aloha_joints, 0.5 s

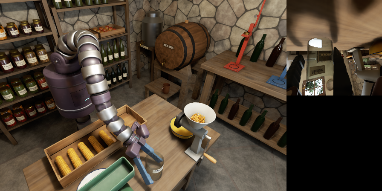R joints -32 27 30 17 -85 -11 35, 773 94 46, 67 38 -64, -49 87 1, 114. Torso joints 310. Camera 1051 -277 820, -58 54 -60, 68 74 1
[-0.556, 0.469, 0.521, 0.295, -1.487, -0.195, 0.610, 0.98, 0.310]

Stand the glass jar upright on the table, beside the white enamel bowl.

[-0.492, 0.427, 0.529, 0.333, -1.460, -0.173, 0.451, 1.00, 0.311]
